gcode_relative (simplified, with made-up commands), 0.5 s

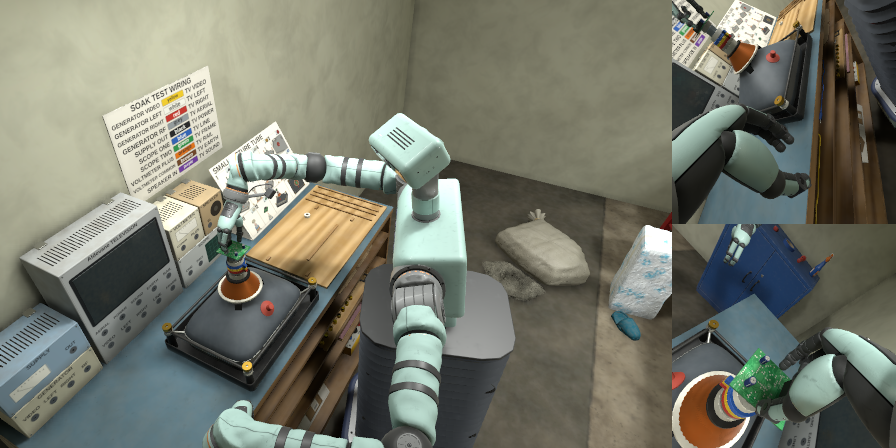R 530 67 1099, 1 3 -100, 31 95 3, 26, tips 13 13 105, 13 67 106, 5 36 63. L 378 465 953, -1 0 -100, -37 93 0, 36, tips 13 -15 104, 20 -63 106, 6 -64 105. Base. Camera 133 874 1868, 12 -77 -63, -99 -16 0

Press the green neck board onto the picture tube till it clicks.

T1 G91 G1 X19.7 Y-6.4 Z-3.0 A-1.5 B0.4 C0.0 S26.1
